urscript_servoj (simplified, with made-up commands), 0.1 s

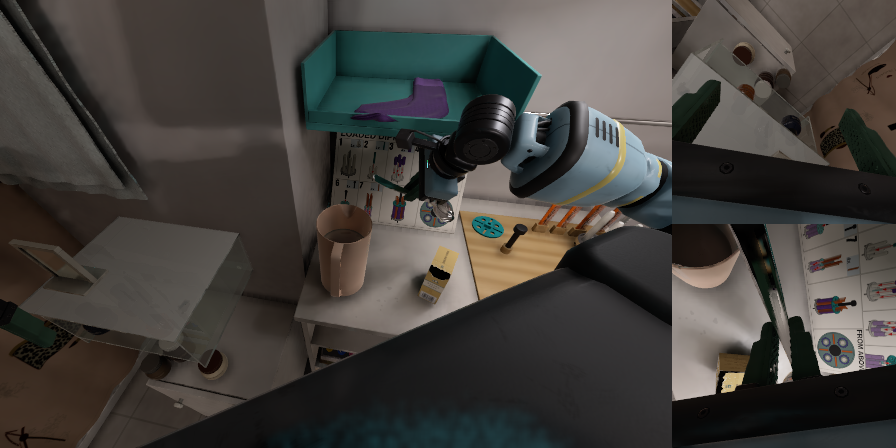R joints 68 72 -53 125 67 -80 164, 441 -341 294, 50 5 -87, 79 -43 43, 12. L joints 83 70 -67 119 -90 101 -131, 368 348 280, 0 0 -100, 0 100 0, 110. Torso joints 516. Base. Camera 90 -30 643, 65 -26 -71, -37 -93 0
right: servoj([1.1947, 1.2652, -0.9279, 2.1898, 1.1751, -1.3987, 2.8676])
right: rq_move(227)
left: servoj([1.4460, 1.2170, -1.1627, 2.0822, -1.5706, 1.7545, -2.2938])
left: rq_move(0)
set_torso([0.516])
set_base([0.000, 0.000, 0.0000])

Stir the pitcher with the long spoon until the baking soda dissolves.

right: servoj([1.1528, 1.2543, -1.0116, 2.1741, 1.0233, -1.4384, 2.8902])
right: rq_move(254)
left: servoj([1.4437, 1.2157, -1.1646, 2.0799, -1.5719, 1.7537, -2.2948])
set_base([0.000, 0.000, -0.0002])
